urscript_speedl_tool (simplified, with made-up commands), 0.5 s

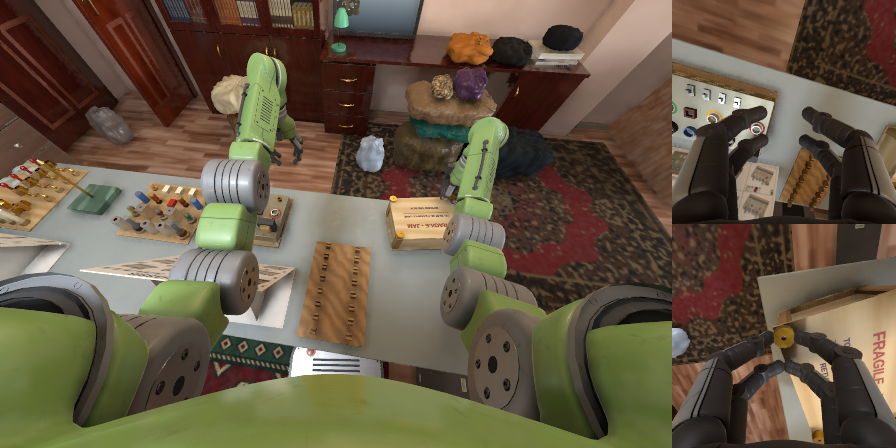R 402 636 510, 0 100 0, -25 0 -97, 18, tips 19 -17 147, 18 17 146, -18 6 142, -18 -7 142. L -165 524 581, 0 100 0, 99 0 11, 38, tips 19 27 147, 18 -27 147, -18 -27 146, -18 27 146. Base. Camera 747, 0 85 52, 100 0 0

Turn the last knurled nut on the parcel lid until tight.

right: speedl(in_tool([0.019, -0.032, 0.001, 0.00, 0.01, 2.19]), a=5)
right: rq_move(249)
right: set_thumb([0.000, -0.003, 0.002])
right: set_index([0.000, 0.008, 0.005])
right: set_middle([0.000, 0.008, 0.004])
right: set_ring([0.000, -0.008, 0.004])
left: speedl(in_tool([0.001, 0.000, 0.000, 0.00, 0.00, 0.00]), a=5)
left: rq_move(178)
left: set_thumb([0.000, 0.000, 0.000])
left: set_index([0.000, 0.000, 0.000])
left: set_middle([0.000, 0.000, 0.000])
left: set_ring([0.000, 0.000, 0.000])
set_base([0.000, 0.000, 0.000])
